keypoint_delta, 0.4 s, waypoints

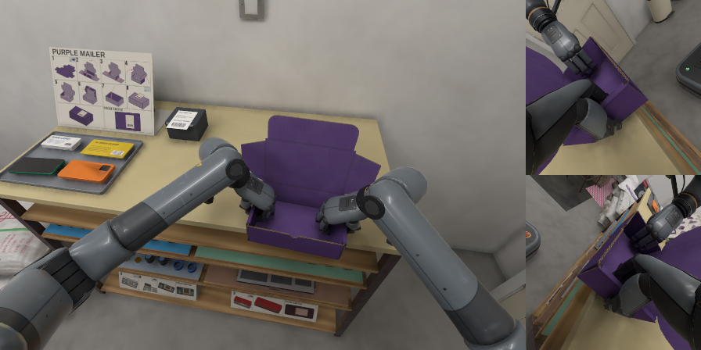R 193 563 374, 21 96 19, -95 15 25, 26, tips 17 29 123, 26 72 125, 6 71 124, -14 68 121. L -16 573 426, -7 98 17, -96 -11 24, 4, tips 17 -34 123, 24 -54 124, 6 -54 125, -13 -53 121. Base. Camera 1444, 0 70 71, 100 0 0

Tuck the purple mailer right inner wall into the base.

R504502494496499510505497509t500500500i500496499m500498500r500498499 L500501501503501498494500501t505470486i498520490m500506497r500507497 B500500500
